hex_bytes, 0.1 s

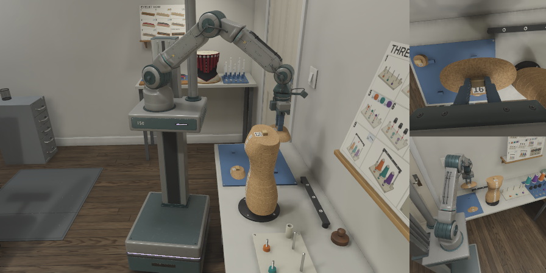R 308 504 1175, 0 100 0, 1 0 -100, 27. Base. Camera 740, -1 42 91, 100 2 0

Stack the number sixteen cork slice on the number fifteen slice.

7DB8496E5800800800D89800800800
